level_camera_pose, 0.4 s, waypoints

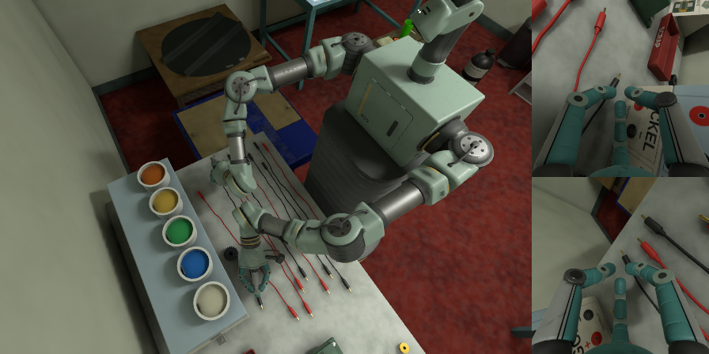R -166 941 552, -46 65 60, 41 76 -51, 17, tips 0 -16 147, 14 8 147, -14 8 147. L -7 941 123, 12 65 -75, 10 -76 -65, 15, tips 0 16 146, 13 -8 146, -13 -8 146. Base. Camera 1788, 2 88 48, 100 -2 0
R459735388454565560541576449017t500500500i500500500m500500500 L498735281512565425510424435015t500500500i500500500m500500500 B500500500

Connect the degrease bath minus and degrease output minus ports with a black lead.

R458744388460563567533578446018t500500501 L498744280522563426519422440016i501499500m499499500
